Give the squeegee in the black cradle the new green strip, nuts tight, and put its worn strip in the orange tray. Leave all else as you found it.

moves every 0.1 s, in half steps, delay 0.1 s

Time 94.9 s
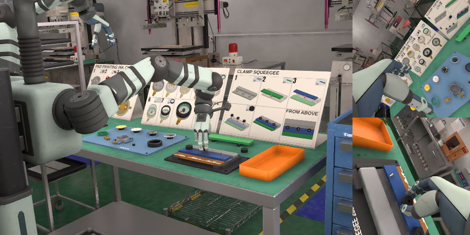C514 R520612594500600500474500403018t512524604i520554604m505556605r492536547e482539583 L429520654500600500436500423081t513510603i518411604m503411605r489410602e352490620

Rt499510497
Rt500509497
hold
R499498498500508500500
R497490497500530500500
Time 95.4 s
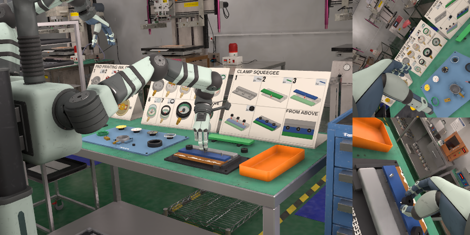C514 R520611594500600500473500404019t511524604i519554604m506557605r492536547e481538583 L429520654500600500436500423081t513510603i518411604m503411605r489410602e352490620

R497486497500552500500
R498488499500570500500t502510498
R500492506500582500500
R506492516500586500500
R510494530500586500500t501513497i499496499m500493498
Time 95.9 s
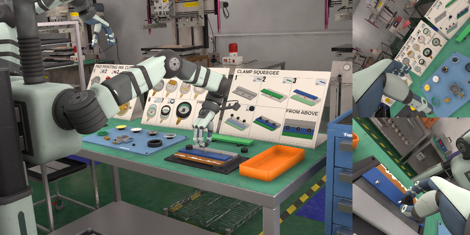C514 R520609595500600500424500434019t512524604i519554604m506557605r492536547e492535569 L429520654500600500436500423081t513510603i518411604m503411605r489410602e352490620

R515498542501586498500t501514496i499495499m500492498
R521498552501584498500t501515495i499494498
R526498563501586498500t501513496i500495498
R530500573501586498500t501514496i500494498m499491497
R535500584501584498500
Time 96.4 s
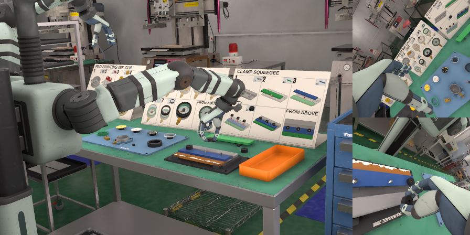C514 R527608609500600499400500509018t512524604i519554604m506557605r492536547e501543560 L430520654500600500436500423081t513510603i518411604m503411605r489410602e352490620

R535514584502584499500
R525548567502586499500
R517568544501582498500
R505560518501568498500
R499542504501550498500
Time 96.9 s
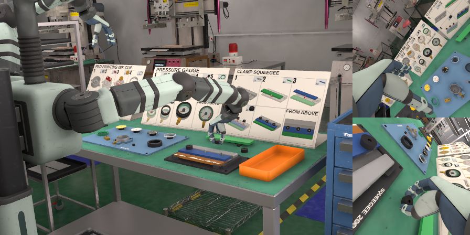C514 R534618626499600499435500576018t512524604i520554604m505557605r492536547e502552561 L430520654500600500436500423081t513510603i518411604m503411605r489410602e352490620

R496522499501524498500
R496510501501506498500t501512496i499495499m500492497
Rt501514496
Rt501515495i499495498m500492497
R496508499
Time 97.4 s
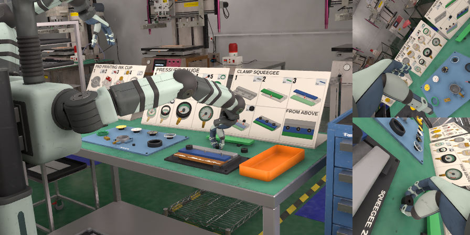C514 R534622627500600500449500586018t513524604i520553604m505556605r492536547e503549556 L429520654500600500436500423081t513510603i518411604m503411605r489410602e352490620

hold
Rt501509498i499497500m500496499
Rt500502500i500499500m500499500
Rt500499500i500501500m500501500
hold
Rt500499500i500501500m500501500
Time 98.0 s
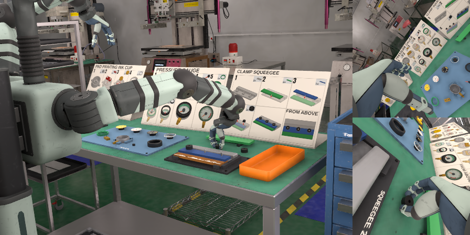C514 R534622627500600500449500586021t513522604i520554604m505557605r492536547e503549557 L429520654500600500436500423081t513510603i518411604m503411605r489410602e352490620

Rt500499500i500501500m500501500
R497506497t500495500i500504500m500504500
R497502497t500491501i500508501m500508501r500499503
R497494497t500489501m500509501r500498505
R497482497t500490501m500508501r500498505
R496466499500510500500t500497500m500503500r500499505
R494452498500538500500t500501500i500501500m500498500
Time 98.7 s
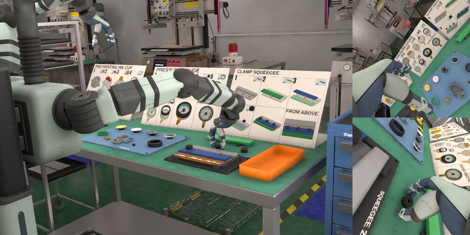C514 R534621627500600499449500586039t513512605i520563605m505567605r492534552e503548556 L430520654500600500436500423081t513510603i518411604m503411605r489410602e352490620

R489446495501566498500t500503500e503438437
R478448488501588498500r500500501
R469454479500600500500m500499500
R458472472500606500500
R453488468500610500500
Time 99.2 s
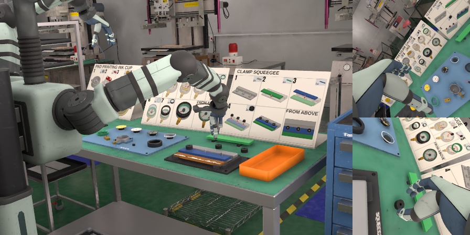C514 R531608624500600500510500600037t513514605i520564605m505565605r492533555e503533540 L429520654500600500436500423081t513510603i518411604m503411605r489410602e352490620

R454496471500608500500e481468522
R458498472499606498500e477474560
R461500475499604498500
R463500475498604499500
R465500478500606500500e432474618
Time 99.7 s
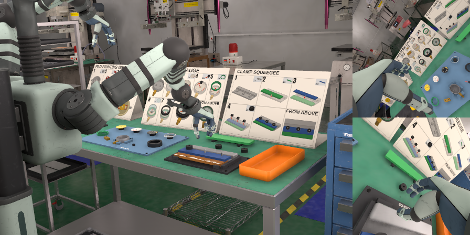C514 R520607616500600501589500546037t513514605i520564605m505564605r492533555e497524546 L430520654500600500436500423081t513510603i518411604m503411605r489410602e352490620

R467500478498610499500e405468625
R469500477498616499500e389476621
R470500479500616500500e394496605
R476500481500614500500e415520588
R480500484500612500500e440542575
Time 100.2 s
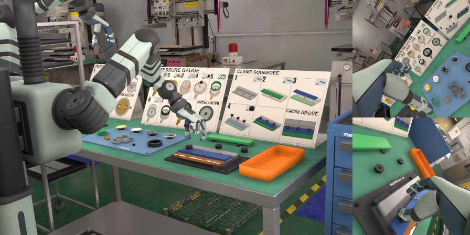C514 R512607609501600501585499448037t513514605i520564605m505564605r492533555e474517575 L429520655500600500436500423081t513510603i518411604m503411605r489410602e352490620

R482502484499612502500e459556563
R483502485499614502500e477564552
R485502487500614500500e495568540
R487504488500614500500e517562521
R490506491502612501500e539548501
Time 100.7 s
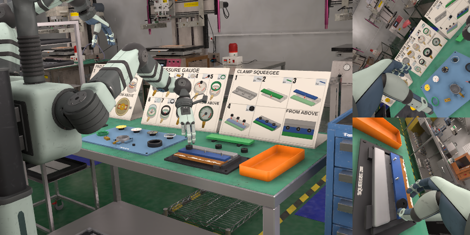C514 R508607605502600500495500400037t513514605i520564605m505564605r492533555e465531590 L429520655500600500436500423081t513510603i518411604m503411605r489410602e352490620

R496506491501612502500e560530477
R498504491501600502500e570510459
R498502493499584502500e565500452
R497506495500554500500
R497516497500522500500e528512481
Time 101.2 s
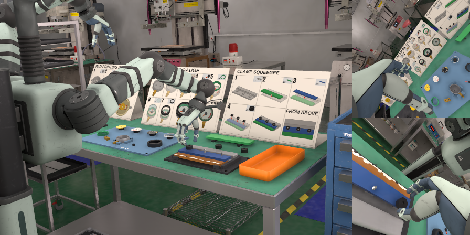C514 R507609604501600499416500446037t513514605i520564605m505564605r492533555e480536584 L429520654500600500436500423081t513510603i518411604m503411605r489410602e352490620

R494522498e515510492
R496520499e512512495
R499512498
hold
R497500497
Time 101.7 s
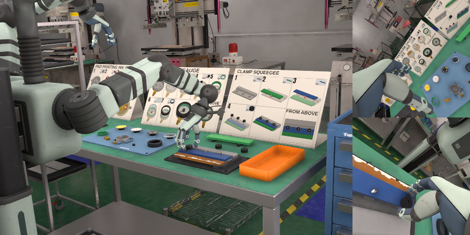C514 R507613604500600499411500454037t513514605i520564605m505564605r492533555e485538580 L429520654500600500436500423081t513510603i518411604m503411605r489410602e352490620

hold
Rt500501500m500499500
R498498499t500504500i500497500m500496500
Rt500505500i500493500m500495500
Rt500505500i500496500m500495500
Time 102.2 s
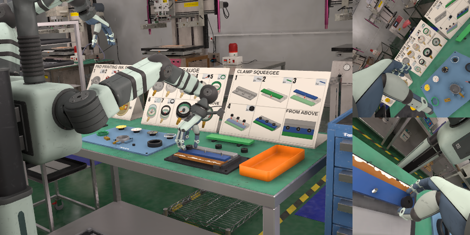C514 R507613604501600499411500454033t513516605i520562605m505562605r492533555e485538580 L429520654500600500436500423081t513510603i518411604m503411605r489410602e352490620

R496498499502498501500t500505500i500496500m500495500
Rt500504500i500496500m500495500
Rt500501500i500501500m500499500
Rt500507498i500499500m500498499
R499500498500498500500t501516495i499495498m500494497r500500498
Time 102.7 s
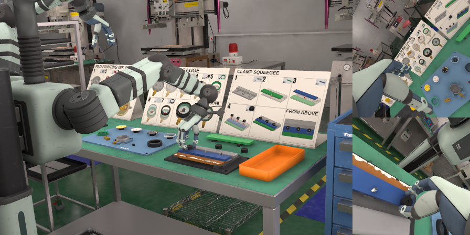C514 R507613604500600500412500453023t513521605i520557605m505556605r492533555e485538580 L429520654500600500436500423081t513510603i518411604m503411605r489410602e352490620

R499500498500488500500t502523492i499490497m500490496
R496498499500476500500r500500497
R496498499501444498500t501521493i499492498m500488496
R496498499501408498500r500500498
R496496499499388498500r500500498
